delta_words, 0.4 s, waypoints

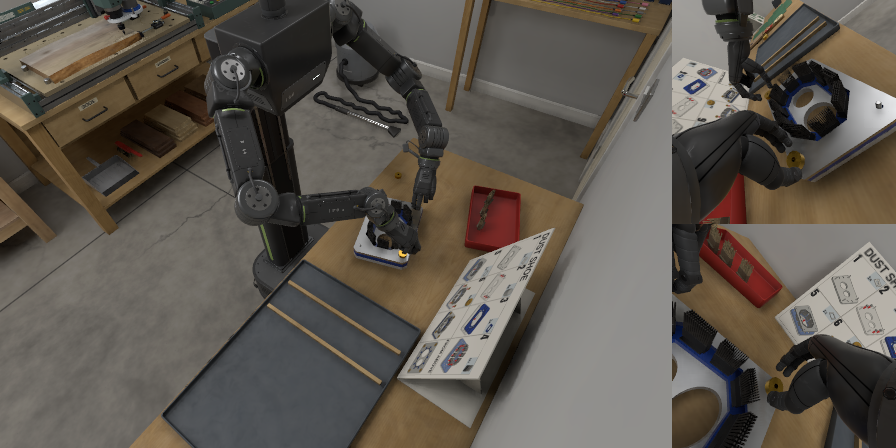R 145 950 676, -2 100 0, 95 2 -32, 28, tips 12 19 104, 19 59 106, 6 60 105, -9 35 50, -19 34 46. L 208 950 854, 1 100 3, 28 -3 96, 28, tips 13 -19 105, 20 -59 106, 6 -60 106, -9 -34 51, -18 -34 46. Base. Camera 1873, -4 78 63, 100 5 0

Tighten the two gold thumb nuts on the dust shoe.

R left 2 up 4 near 5 ccw 50 tipright 1 open 1t500500500i501500500m500500500r500500504l501500503 L up 3 near 2 tipnear 1 ccw 50 open 1t500500500i500500500m499500500r500500502l500500503 B500500500
